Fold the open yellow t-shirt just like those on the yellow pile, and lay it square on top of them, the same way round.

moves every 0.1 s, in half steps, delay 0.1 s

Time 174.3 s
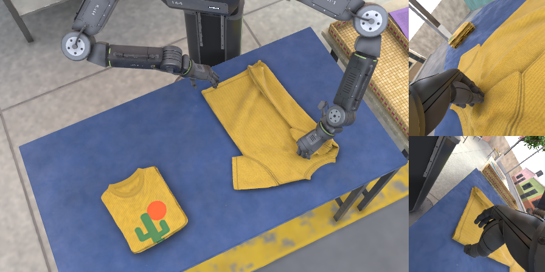C565 R490856471504599487596500529048t512509604i518569605m503570605r489570602l477572592e394801476 L574869411500600500589500546000t512463605i518458606m503458605r490461602l476459592e611772469

Lt504478491
hold
L497496503499500501500
L497492503497500506500
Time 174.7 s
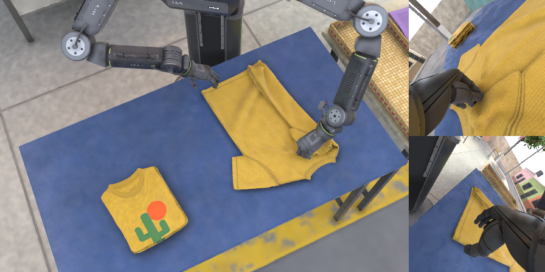C565 R490856471504599487596500529048t512509604i518569605m503570605r489570602l477572592e394801476 L574869411500600500589500546000t511460604i517457606m504458605r490461602l477460592e611772469

L496486501494500511500
L496482499491500517500
L494482497489500523500
L492484497486500525500
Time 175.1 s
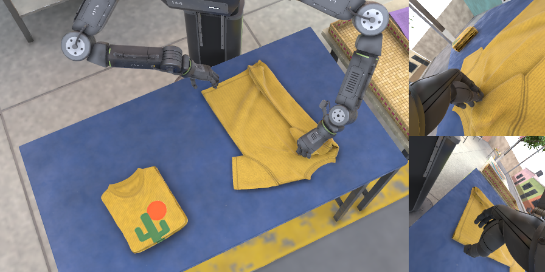C565 R490856471504599487596500529048t512509604i518569605m503570605r489570602l477572592e394801476 L573867411493600497589508545000t511460604i517456606m504457605r490461602l477460592e612772470

L489488494486500528500
L489490494484500530500
L490494496484500530500
L492496497484500530500
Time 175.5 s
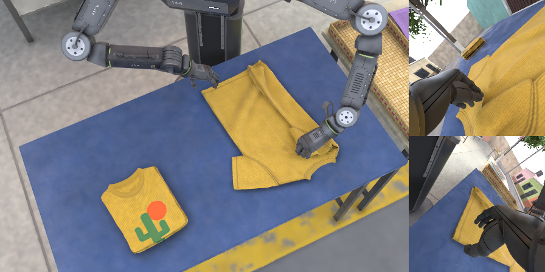C565 R490856471504599487596500529048t512509604i518569605m503570605r489570602l477572592e394801476 L570865409477597489586526544000t511460604i517456606m504457605r490461602l477460592e612776473

L492496497483498528500t501503500i500502499m500501500r500496500l500496500
L490498496486498525500
L492498497487498521500t501503499i501502499m499500500
L492498497491500517500t501498498i501503499m499501499e484544518
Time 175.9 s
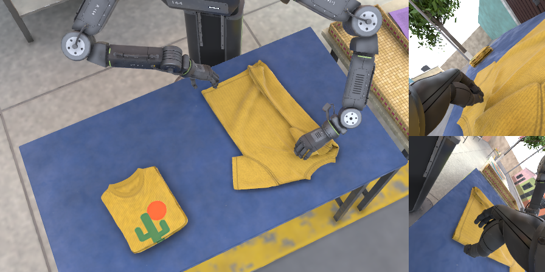C565 R490856471504599487596500529048t512509604i518569605m503570605r489570602l477572592e394801476 L568864408461590481580543541000t512464605i517456606m504458605r490458602l477457592e611786479

L494498500494500511500t501496498i500503499e489534514
Lt501495498i499503499
Lm501501500
L499500501499500501500
